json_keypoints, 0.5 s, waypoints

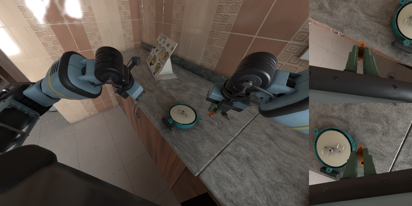R 543 -122 134, 32 4 -95, -16 -98 -10, 12. L 512 201 154, 52 -6 -85, -40 -90 -18, 12. Base. Head 17 43. Camera 189 25 444, 70 22 -68, 30 -95 0
{"right": {"points": [504.5, -127.1, 247.4, 545.7, -106.5, 135.4, 540.6, -138.1, 132.3]}, "left": {"points": [449.9, 208.1, 256.0, 505.5, 186.5, 150.7, 518.5, 215.1, 156.5]}, "base": [0.0, 0.0, 0.000], "head": [0.302, 0.749]}

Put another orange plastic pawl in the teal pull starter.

{"right": {"points": [564.6, -51.6, 224.6, 581.5, -41.4, 105.8, 571.4, -58.6, 104.6]}, "left": {"points": [451.7, 213.9, 255.3, 508.8, 199.6, 150.2, 519.7, 215.4, 155.9]}, "base": [-0.2, -0.2, 0.000], "head": [0.304, 0.751]}
